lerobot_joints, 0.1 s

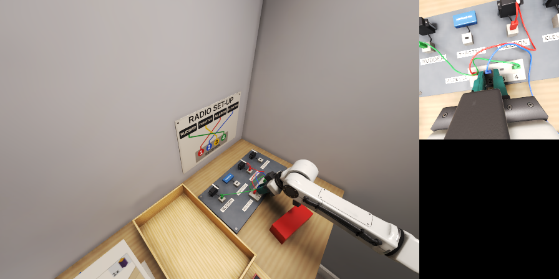R joints 125 50 -115 116 44 -61 -1, 640 -327 45, 49 2 -87, 2 -100 0, 21. Torso joints 520. Base. Head -45 38. Camera 504 134 654, 56 -55 -61, -70 -71 0
{"j1.pos": 125.0, "j2.pos": 49.9, "j3.pos": -115.0, "j4.pos": 116.4, "j5.pos": 44.5, "j6.pos": -60.6, "j7.pos": -0.8, "grip.pos": 22, "t1.pos": 520.0, "forward.pos": 0.0, "left.pos": 0.0, "turn_left.pos": 0.0, "pan.pos": -44.6, "tilt.pos": 37.9}

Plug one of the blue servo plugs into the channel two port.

{"j1.pos": 124.9, "j2.pos": 50.0, "j3.pos": -114.9, "j4.pos": 116.5, "j5.pos": 44.6, "j6.pos": -60.7, "j7.pos": -0.8, "grip.pos": 29, "t1.pos": 520.0, "forward.pos": 0.1, "left.pos": -0.1, "turn_left.pos": 0.0, "pan.pos": -44.4, "tilt.pos": 38.0}
